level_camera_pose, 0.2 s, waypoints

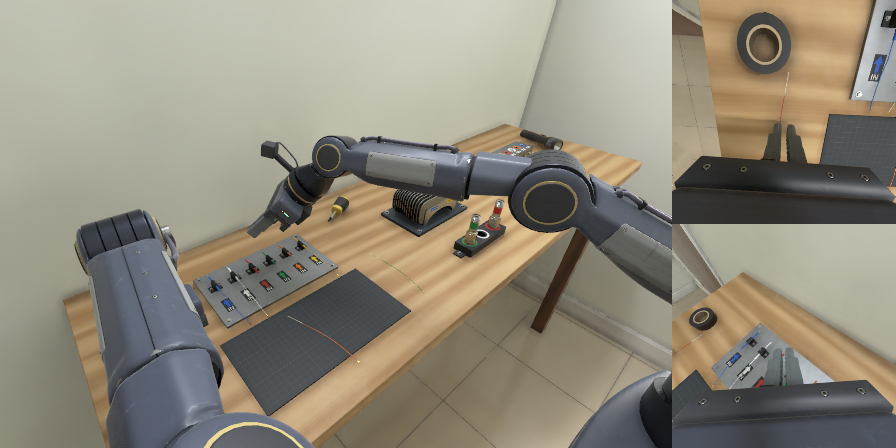R -152 402 574, -70 71 6, 9 0 100, 4. L -226 465 314, 1 100 1, 78 -2 62, 7. Camera 499, 1 56 83, 100 -1 0
R462600393430571506509500600004 L443616328501600501578498562007

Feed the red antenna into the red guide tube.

R462600394430571507509500600007 L443617328501600500579499562009
